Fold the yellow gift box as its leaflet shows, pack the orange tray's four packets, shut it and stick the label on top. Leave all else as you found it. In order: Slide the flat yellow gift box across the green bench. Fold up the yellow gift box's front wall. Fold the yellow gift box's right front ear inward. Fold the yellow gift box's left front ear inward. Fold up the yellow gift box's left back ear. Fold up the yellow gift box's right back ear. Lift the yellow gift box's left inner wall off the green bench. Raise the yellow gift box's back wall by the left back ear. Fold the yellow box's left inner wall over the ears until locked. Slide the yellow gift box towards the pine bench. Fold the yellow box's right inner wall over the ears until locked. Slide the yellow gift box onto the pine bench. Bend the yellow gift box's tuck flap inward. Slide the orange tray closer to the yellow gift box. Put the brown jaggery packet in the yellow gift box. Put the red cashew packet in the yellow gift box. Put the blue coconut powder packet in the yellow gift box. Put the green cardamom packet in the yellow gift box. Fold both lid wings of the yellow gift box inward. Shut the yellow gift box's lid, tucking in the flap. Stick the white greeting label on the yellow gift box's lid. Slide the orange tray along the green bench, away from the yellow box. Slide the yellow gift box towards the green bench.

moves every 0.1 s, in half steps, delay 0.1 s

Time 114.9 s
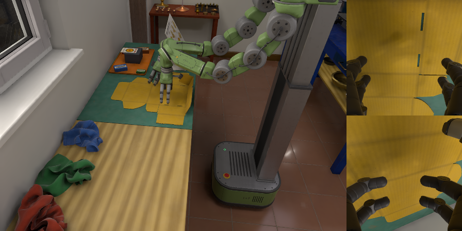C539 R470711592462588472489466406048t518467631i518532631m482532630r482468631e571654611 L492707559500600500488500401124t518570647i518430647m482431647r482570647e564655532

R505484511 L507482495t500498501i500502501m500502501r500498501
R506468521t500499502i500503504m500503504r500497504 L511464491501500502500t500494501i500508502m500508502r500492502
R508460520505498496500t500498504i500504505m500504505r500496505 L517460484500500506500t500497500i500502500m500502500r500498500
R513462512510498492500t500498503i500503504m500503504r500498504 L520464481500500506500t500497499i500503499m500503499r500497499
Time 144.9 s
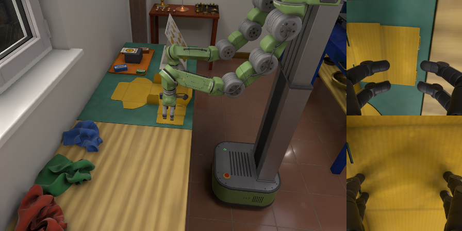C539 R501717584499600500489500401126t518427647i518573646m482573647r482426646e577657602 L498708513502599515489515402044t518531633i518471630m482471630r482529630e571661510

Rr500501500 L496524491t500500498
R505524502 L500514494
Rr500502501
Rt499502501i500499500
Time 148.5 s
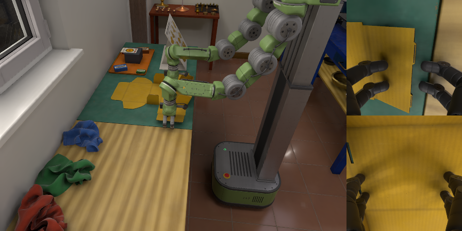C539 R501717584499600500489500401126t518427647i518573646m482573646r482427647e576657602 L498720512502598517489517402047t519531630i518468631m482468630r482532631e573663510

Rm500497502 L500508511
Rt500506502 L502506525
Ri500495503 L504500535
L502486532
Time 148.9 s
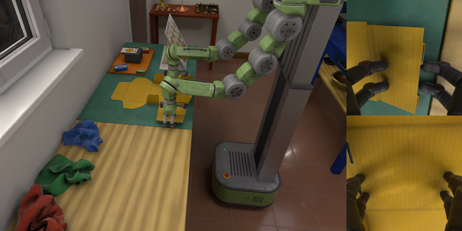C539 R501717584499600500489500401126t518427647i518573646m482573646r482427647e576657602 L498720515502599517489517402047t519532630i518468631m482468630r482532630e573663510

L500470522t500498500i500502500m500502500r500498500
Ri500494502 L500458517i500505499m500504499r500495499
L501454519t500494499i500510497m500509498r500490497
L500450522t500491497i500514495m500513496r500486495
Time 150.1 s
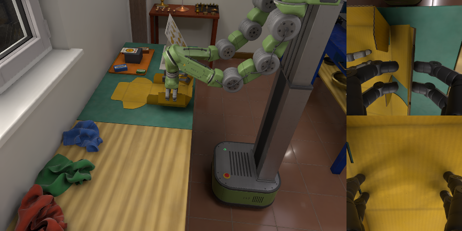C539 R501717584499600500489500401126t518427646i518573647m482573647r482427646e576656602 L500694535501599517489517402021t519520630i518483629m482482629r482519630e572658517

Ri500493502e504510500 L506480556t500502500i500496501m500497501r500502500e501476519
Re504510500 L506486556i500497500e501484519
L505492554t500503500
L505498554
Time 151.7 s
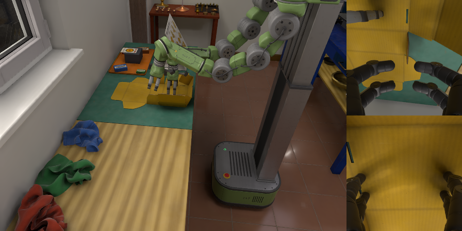C539 R501717585499600500489500401126t519428647i518573647m482573647r482428647e576656602 L472690551475596511489508401027t518522630i518478630m482478631r482522631e561650526

L443556504490498517500t501500501
L467538503494500511500
L488514503
Rt499505502
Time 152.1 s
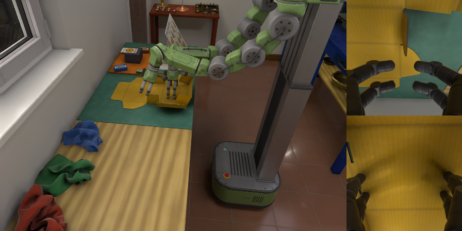C539 R501717584499600500489500401126t519428647i518573647m482573647r482427647e576657602 L462698552467594504489501401027t519522631i518478630m482478631r482522631e557649529

L500502500498500501500
hold
Rr500503501
L498506501t500498500i500503500m500503500r500497500
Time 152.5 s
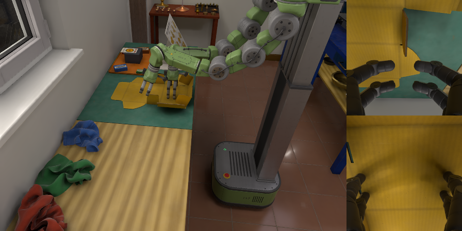C539 R501717584499600500489500401126t518428647i518573647m482573647r482427647e576657602 L462699552466594504488500401027t519522631i518478630m482478631r482522631e557649529

L498522501t500498499i500503499m500504499r500496499
L499540498t500498500i500502500m500502500r500498500
L498548496t500498499i500503499m500503499r500497499
L498546496t500496498i500507497m500507497r500493497
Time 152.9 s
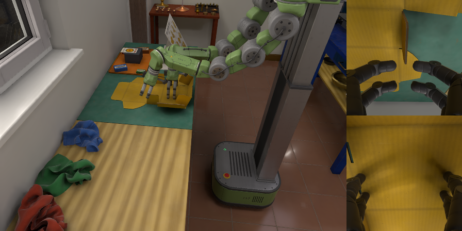C539 R501717584499600500489500401126t518427647i518573647m482573647r482427647e576657602 L462704551466594504489500401023t519519631i518481630m482481630r482519630e557649529

L498530501t500497500i500504500m500505500r500495500
Lt500497501i500503501m500504501r500496501
L500504504t500497501i500502502m500503502r500497502
Lt500497501i500504501m500504501r500496501
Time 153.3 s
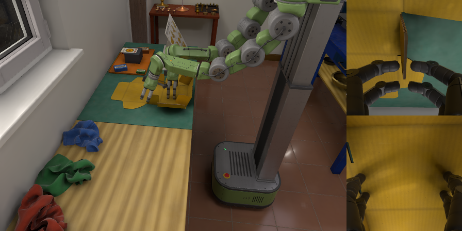C539 R501717584499600500489500401126t518427647i518573647m482573647r482427647e576657602 L462709551466594504489500401014t519516630i518485630m482486630r482514630e557650529

L499504503t500496500i500504500m500505500r500495500
L499504503t500496500i500505500m500505500r500495500
L500504504t500496500i500505500m500505500r500495500
L500504504t500496500i500505500m500505500r500495500
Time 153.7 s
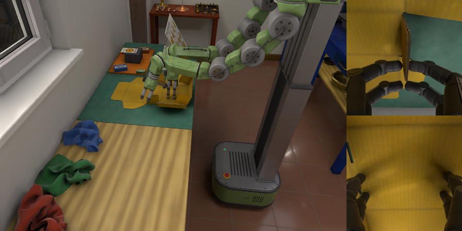C539 R501717584499600500489500401126t518427647i518573647m482573647r482427647e576657602 L462710552466594504489500401005t519511631i518490630m482491631r482508631e557650529

Lt500496500i500505500
Rt500505501 L499504503t500500499i500501499m500502499r500498499
Rm500498501 L500504504t500498498i500505497m500506496r500494496
L502502504t500495496i500509494m500510493r500490493
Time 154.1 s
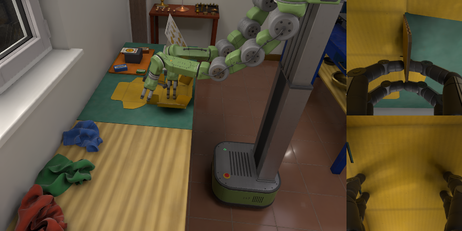C539 R501717584499600500489500401126t518427647i518573647m482573647r482427647e576656602 L462710552466594504489500401000t519509631i518493630m482493631r482506631e557650529

Ri500493503 L513488501502498506500t500493495i500511493m500512491r500488491
Rr500503501 L528476499502496510500m500512492r500488492
L538472498501496513500t500493496
L542476498501496513500i500511494
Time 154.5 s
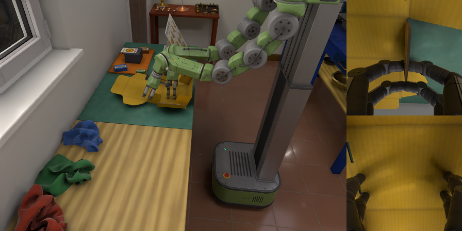C539 R501717585499600500489500401126t519428646i518573647m482573647r482427647e576657602 L466707553461592504490500400000t519508630i518494630m482494630r482506630e562654529

Rt499504502i500492502 L547482498500494511500
L549486497500494511500i500511493m500513492r500487492
L550494497500496511500
L550502497501496513500
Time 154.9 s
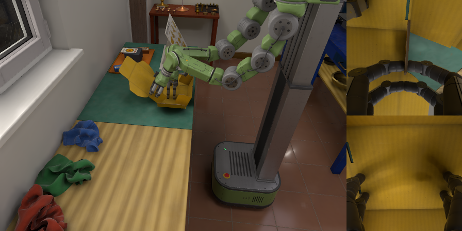C539 R501717584499600500489500401126t519427646i518572647m482572647r482427646e576657602 L475702552452588503494500400000t519509630i518494630m482494630r482506630e575661526

Rm500498500 L549508497501494513500
Rt499505502r500504501 L549514497500494511500
L547522498498496512500
L540526497499496509500
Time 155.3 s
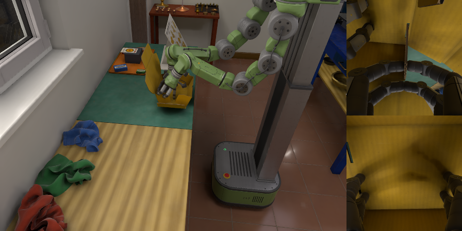C539 R501717584499600500489500401126t518427647i518572646m482572646r482427646e576657602 L485703551444583502497500400000t519509630i518494630m482494630r482506630e588666523

Rm500498501 L525520498500498504500
Ri500493503 L511514500
hold
hold
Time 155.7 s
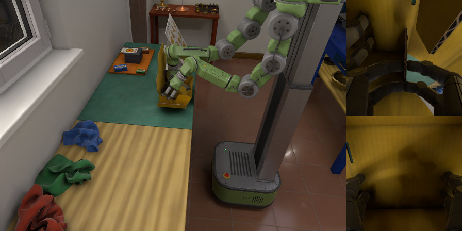C539 R501717584500600500489500401126t518427647i518573646m482573646r482428646e576656602 L489705551440580501499500400000t519508631i518494630m482494630r482505629e595669521

R508492503
R509464505t500505501i500494502m500496501r500504501
R505450507i500496501m500494502r500505502
R507456506t501504501i500493502m500489503r500510503 L506512500499500498500
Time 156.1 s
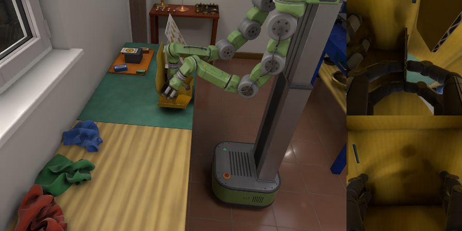C539 R502712585500600500489500401119t518432648i518567649m482570647r482431647e577657602 L488705551441580501499500400000t519508630i518494630m482495629r482505629e596669521

R507462506t500498499i500503498m500501499r500499499
R507466506t500500499i500501500m500499500r500501500
R505470507t500498498i500505497m500504498r500495498
R506472509501500502500t500504499i500500498m500498499r500501499
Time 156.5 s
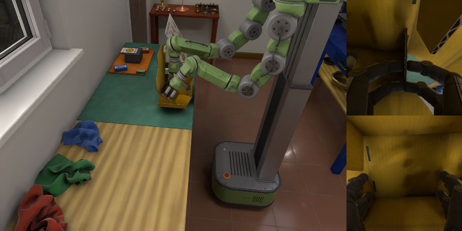C539 R503705586499600500489500401119t518432647i518567648m482566648r482434648e578656602 L489705551440580501499500400000t519508630i518494630m482494629r482505629e596669521

R508472510t500505500
R508474510501500502500t500506500i500497499m500497499r500503499
R508474510501500502500i500496500m500497500r500503500
R507472508499500503500i500495500m500496500r500504500
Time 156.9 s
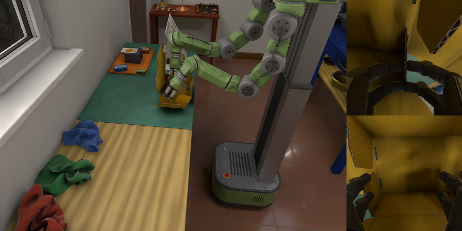C539 R504699588498600501489500401111t518438647i518565647m482564647r482436647e579655603 L489705551440580501499500400000t519508630i518494630m482494629r482505629e596669521

R507474508499500503500t500501500i500495500m500496500r500504500
R506474510502500504500t500504500i500495500m500496500
R507476512t500502500i500495500m500496500r500504500
R508480514501500502500t500504500i500495500m500496500r500504500
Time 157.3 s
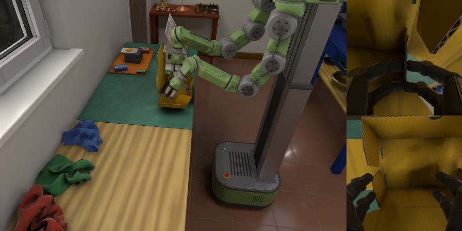C539 R505693590495600501489500401102t518441647i518559647m482559647r482440647e580655604 L489705551440580501499500400000t519508630i518494630m482495629r482505629e596669521

R508488519t500507500i500495500m500496500r500504500
R507494527t500505500i500495500m500496500r500506500
R506498530t500507500i500495500m500496500r500504500
R508500529t500502500i500495500m500495500r500506500
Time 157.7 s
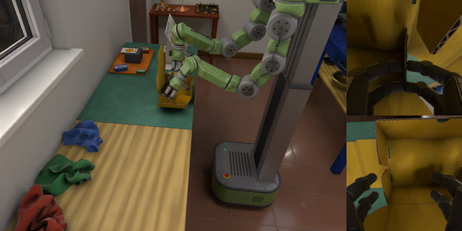C539 R507691595494600501489500401090t518447647i518553646m482555647r482446647e582655605 L489705551440580501499500400000t519508630i518494630m482495629r482505629e596669521

R508498529t500506500i500495500m500495500
R508498529t500502500i500495500m500495500r500504500
R507498532t500506500i500495500m500495500r500504500
R506498530t500502500i500495499m500495500r500504500
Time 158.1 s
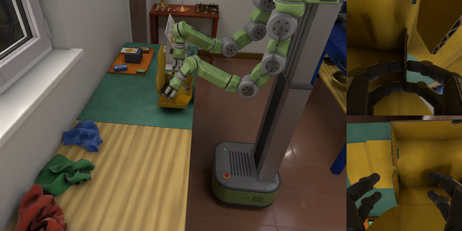C539 R508691601494600501489500401080t518452647i518548646m482549647r482450647e583655608 L489705551440580501499500400000t519508630i518494630m482495629r482505629e596669521

R505504522t500506496i500495497m500495500r500504500
R505510513t500503498i500494494m500495497r500505498
R503516507t500506493i500495494m500495496
R501520502t500505493i500495493m500495493r500505495
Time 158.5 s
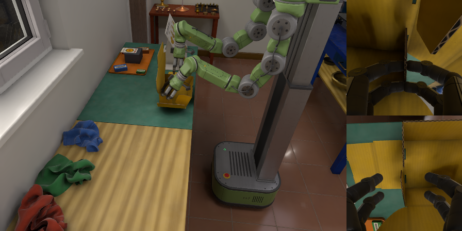C539 R509692606494600501489500401066t518458644i518540642m482543645r482456646e584656610 L489705551440580501499500400000t519508630i518494630m482495629r482505629e596669521

R500520500t500505493i500496494m500496493r500505493
R502520499t500503495i500496493m500496493r500505493
R502520499t500502497i500497495m500496493r500504493
R502518499m500496494r500504493
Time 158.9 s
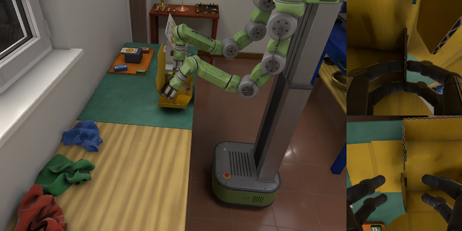C539 R509697606495600501489500401054t518464636i518534634m482536637r482463639e585658610 L489705551440580501499500400000t519508630i518494630m482495629r482505629e596669521

R500510500t500501499r500504495
Rt500502497
Rt500502501i500497499m500497499r500503500
R502500499t500503501i500493498m500493498r500506498
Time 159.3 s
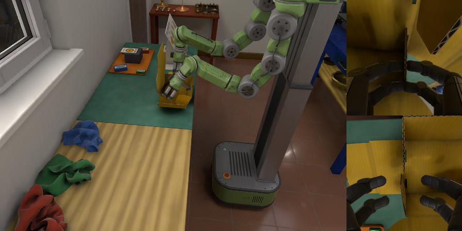C539 R509699606495600501489500401051t518466633i518533632m482533632r482467633e586659610 L489705551440580501499500400000t519508630i518494630m482495629r482505629e596669521

R502502499t500502499i500498499m500498499r500502498
R502508499i500499499m500499499
R502516499t500505495i500495498m500495498r500504497
R503520501t500503498i500498500m500498500r500502500 Lt499492495i500510494m500512493
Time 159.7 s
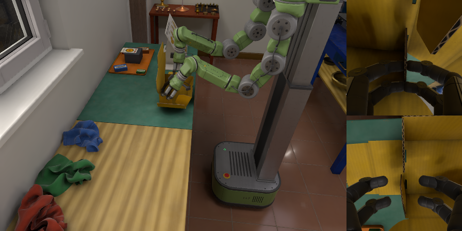C539 R509700606494600501489500401045t518468633i518529631m482529631r482470631e586659610 L489705551440580501499500400000t519508630i518494630m482495629r482505629e596669521

R501520502t500503498i500496500m500497500r500504500
R500516500t500502500i500500501m500501501r500499501
R502516499t500503499i500497499m500497499r500503499
R502514499t500502500i500498500m500498500r500502500
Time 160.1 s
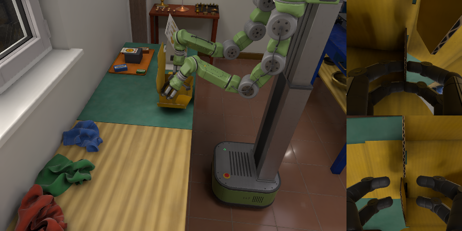C539 R509704606495600501489500401038t518472631i518526631m482527630r482473631e587660610 L489705551440580501499500400000t518508630i518494630m482494629r482505629e596669521

R502514499t500504500i500495500m500495500r500505500
R500516500t500504501m500496501r500504501
R500516500t500504500i500495500m500496500r500505500
R500514500t500503500i500495500m500495500r500505500
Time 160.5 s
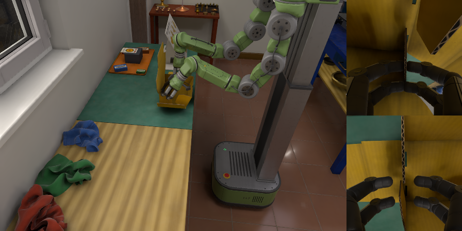C539 R509708606495600501489500401029t518477631i518522630m482522631r482477631e587661610 L489705551440580501499500400000t518508630i518494630m482494629r482505629e596669521

R503514501t500503500i500495500m500495500r500505500
R502514499t500503500i500495500m500495500r500505500
R502514499t500504500i500495500m500495500r500505500
R500512500t500504500i500495500m500495500r500505500
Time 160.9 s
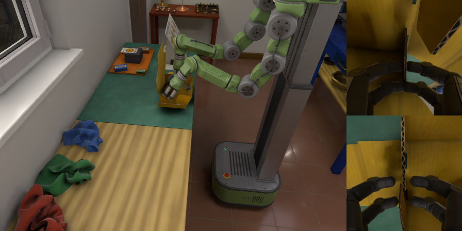C539 R509711606495600501489500401020t518480631i518516630m482517631r482483631e588662610 L489705551440580501499500400000t518508630i518494630m482494629r482505629e596669521

R502508499t500504500i500495500m500495500r500505500
R502504499t500504500i500495500m500495500r500505500
Rt500504500i500495500m500495500r500505500
R501502502t500504500i500495500m500495500r500505500
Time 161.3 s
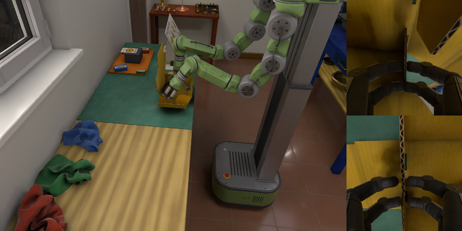C539 R509713606494600501489500401009t518485631i518510630m482511631r482489631e588662610 L489705551440580501499500400000t518508630i518494630m482494629r482505629e596669521

R500504500t500505500i500495500m500495500r500505500
R497508499t500505500i500496500m500495500r500505500
R493514499t500505500m500501500r500499500
R491520499t500501498i500497498m500497498r500503498 L502510499
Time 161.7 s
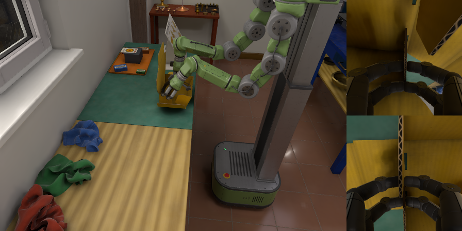C539 R508714606494600501489500401000t518490631i518506631m482507631r482492631e588662610 L489705551440580501499500400000t518508631i518494630m482494629r482505629e596669521

R491522499t500502497i500494496m500494496r500507496
R493522499t500503496i500491494m500491495r500510495
R495522498t500504497i500492495r500508496
R495524498i500493496
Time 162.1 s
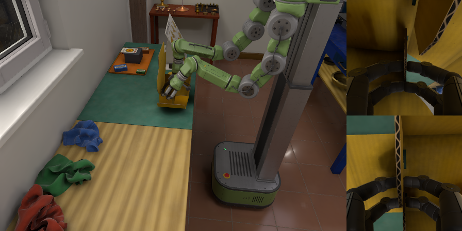C539 R507717605494600501489500401000t518490630i518505629m482507629r482492629e587662610 L489705551440580501499500400000t518508631i518494630m482494629r482505629e596669521

R497526499i500494497m500493497
R500526500
R502526499
R504522498
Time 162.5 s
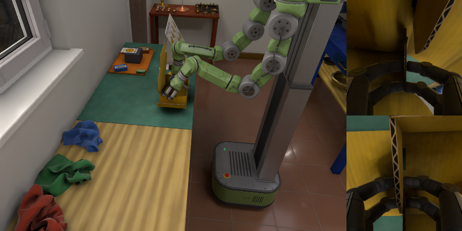C539 R506720605493600501489500401000t518490629i518505629m482507629r482492629e586662610 L489705551440580501499500400000t518508631i518494631m482494629r482505628e596669521

Lt501493494i499511492r499488494
hold
hold
Lt500494496i499509495m500510496r499491496
L497506499t500498499i500503499m500504499r500497499
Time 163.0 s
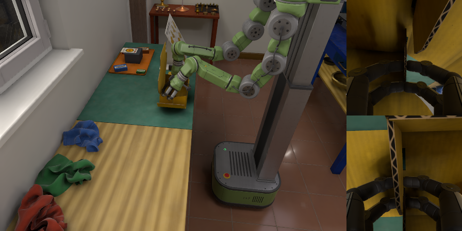C539 R506720605493600501489500401000t518490629i518505629m482507629r482492629e586662610 L490705551440580501499500400000t519508631i518494631m482494629r482505628e596669521

L497504499t500501500i500499500m500500501r500500501
L496504500500502496500t500501500i500499500m500499500r500501500
L495502498t500502499i500498499m500498499r500502500
L497500497499502498500t500502500i500498500m500498499r500503501
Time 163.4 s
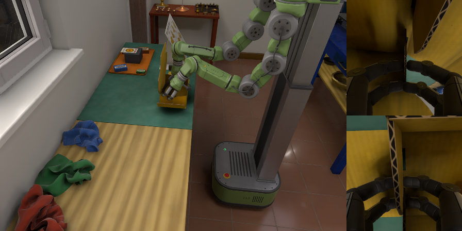C539 R506720605493600501489500401000t518490629i518505629m482507629r482492629e586662610 L490705551441581501498500400001t519510631i518492631m482492630r482505628e596669521

L497500499500502500500t500506499i500493499m500495499r500507501
R504516500 L499498498500502500500t500502500i500495500m500498501r500505502e499506498
L501490497502504495500t500506500i500491500m500493501r500511502e494504500
L505478496505506487500t500510501i500489500m500489501r500513502e483496500
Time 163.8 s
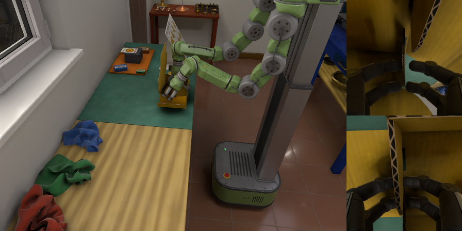C539 R506720605493600501489500401000t518490629i518505629m482507629r482492629e586663610 L490705550442581502496500400011t519514631i518487631m482489630r482511629e596669521

L510454494509510470500t500509501i500491500m500489501e457482505
L518438486514514455500t500505500
L527442465523516450500
L531460444528514452500
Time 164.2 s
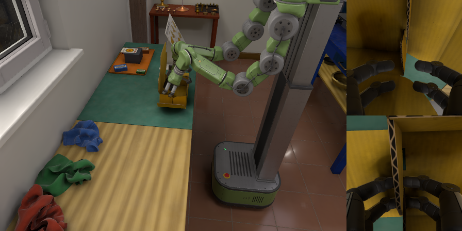C539 R506720605493600501489500401000t518490629i518505629m482507629r482492629e586663610 L493695548463592514490511401029t519523631i518477631m482478631r482523631e588666521

L534470434531512453500
L534476430531510455500
L519488419533506469500
L502502409533502486500
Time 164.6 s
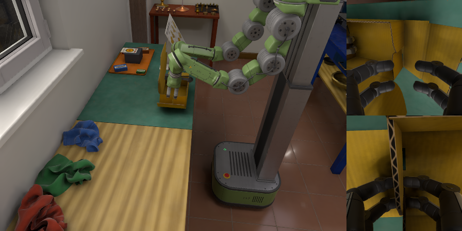C539 R506720605494600501489500401000t518490629i518505629m482507629r482492629e586663610 L501689535495593537489537408030t519523631i518477631m482477631r482523631e577658514

L493508403533498497500
L491510409532498500500
L494508442520498501500
hold
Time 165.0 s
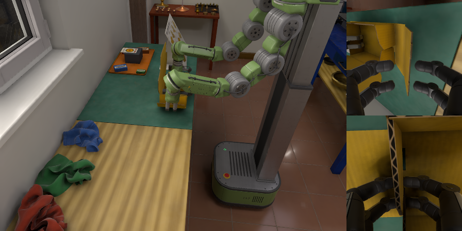C539 R506720605494600501489500401000t518490629i518505629m482507629r482492629e586663610 L500691515497581559491558419030t519523631i518477631m482477631r482523631e574655503

L501500502
hold
hold
hold
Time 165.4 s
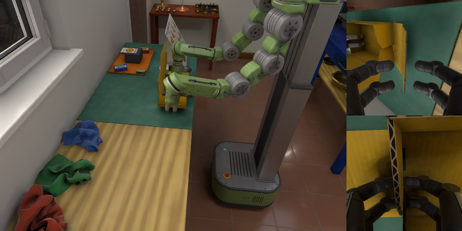C539 R506720605493600501489500401000t518490629i518505629m482507629r482492629e586663610 L500691515496581559491559419030t519523631i518477631m482477631r482523631e574655501

Rt500503499m500493498r500507498 L495530478507498501500
Ri500495498m500494498 L494562459516498502500
Rt500502500i500496499m500495499r500506499 L494576459516496502500
L495574476510496503500t500502500i500498500m500498500r500502500
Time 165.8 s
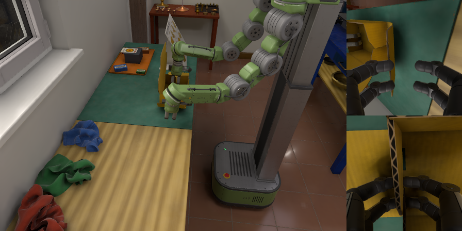C539 R506720605493600501489500401000t518490629i518505629m482507629r482492629e586663610 L499699509495576565491564424030t519523631i518477631m482477631r482523631e573657499

Ri500497499r500505499 L500560504505498502500t500503500m500497500
Rm500496499 L504542531t500502500m500498500
Rt500502500 L507516549t500504500i500496500m500496500r500504500
L508494557t500501500i500498500m500498500r500502500
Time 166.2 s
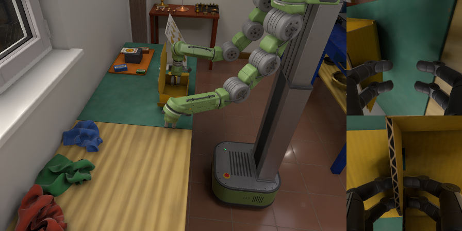C539 R506720605494600501489500401000t518490629i518505629m482507629r482492629e586663610 L499710512494573568491567427034t519525631i518475631m482475631r482525631e573659498

L507476560499498503500t500504500i500495500m500495500r500505500
L506468558500496504500t500501500i500498500m500499500r500501500
Ri500498500 L508468557502496504500t500506501i500493501m500494501r500506501
L507472555502496504500i500493501
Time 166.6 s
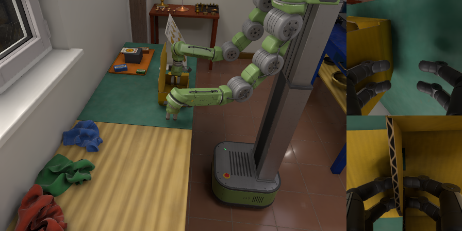C539 R506720605494600501489500401000t518490629i518505629m482507629r482492629e586663610 L500705524491574567491566426041t519528631i518471631m482471631r482529631e579662504

L507474553
L507476553501498502500t500502502i500493503m500497503r500503503
L507478553501498502500t500503503i500493504m500497503r500503503
L507480555497498503500i500494505m500498503r500502503
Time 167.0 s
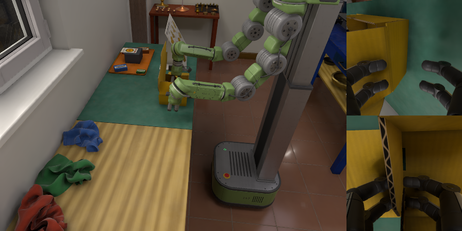C539 R506720605494600501489500401000t518490629i518505629m482507629r482492629e586663610 L501700535488573567492566426053t519534633i518465633m482466633r482534633e583663508

L507488555485498506500
L507498555473496509500
L508508553469496508500e521512526
L506518547473496507500t500498498i500498499m500502498r500498498e518514523
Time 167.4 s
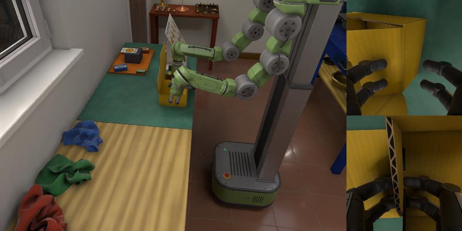C539 R506721605494600501489500401000t518490629i518505629m482507629r482492629e586663610 L503698546483581556490556417054t519536635i518466635m482465635r482535635e588664513

Re500498500 L505532535477498507500t500496498i500502499m500504499r500496499
L503542523478498509500t500495498i500506499m500505499r500495499
L501544513474496511500
L502538504472496511500t500499499m500502500r500498500
